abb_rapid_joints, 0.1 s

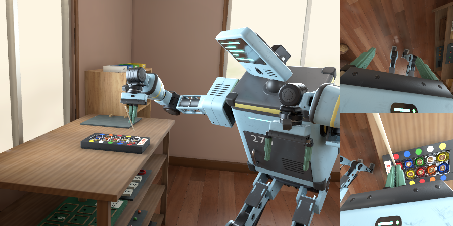R joints -8 74 75 108 96 -107 -24, 363 -563 138, 23 15 -96, 52 -86 -1, 4. L joints 135 40 -77 131 -72 100 -87, 373 144 132, 1 1 -100, 0 -100 -1, 110. Torso joints 254. Base. Camera 1349 484 453, -75 -63 -19, -65 76 4
T_ROB_R: MoveAbsJ [-8.1,74.2,75.1,108.4,95.7,-107.3,-24.1], vmax, fine, tool0;
T_ROB_R: g_MoveTo 3.6;
T_ROB_L: MoveAbsJ [135.5,40.3,-77.0,130.8,-72.5,99.8,-87.2], vmax, fine, tool0;
T_ROB_L: g_MoveTo 110.0;
Set_torso [253.6];
Set_base [0.0,0.0,0.0];

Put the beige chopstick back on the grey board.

T_ROB_R: MoveAbsJ [-8.1,74.0,75.1,108.2,95.7,-107.3,-24.4], vmax, fine, tool0;
T_ROB_R: g_MoveTo 0.0;
T_ROB_L: MoveAbsJ [135.6,40.0,-77.0,130.8,-72.4,99.8,-87.0], vmax, fine, tool0;
Set_base [-1.2,-3.3,0.0];
